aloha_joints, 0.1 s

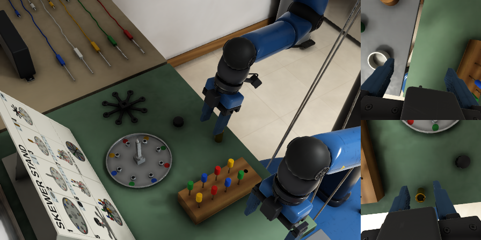R joints -11 -5 112 -3 -93 12, 452 -155 83, 25 -1 -97, -2 -100 0, 44. L joints -7 17 95 -1 -102 7, 563 160 131, 17 0 -99, 0 -100 0, 94. Torso joints 801. Base. Camera 970 361 954, -40 -50 -77, -80 59 3
[-0.125, 0.291, 1.658, -0.024, -1.780, 0.118, 1.00, -0.195, -0.081, 1.952, -0.055, -1.625, 0.208, 0.47, 0.801, 0.000, 0.000, 0.000]

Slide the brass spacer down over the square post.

[-0.124, 0.293, 1.654, -0.023, -1.778, 0.118, 1.00, -0.224, -0.128, 1.967, -0.057, -1.601, 0.233, 0.47, 0.801, 0.000, 0.000, 0.000]
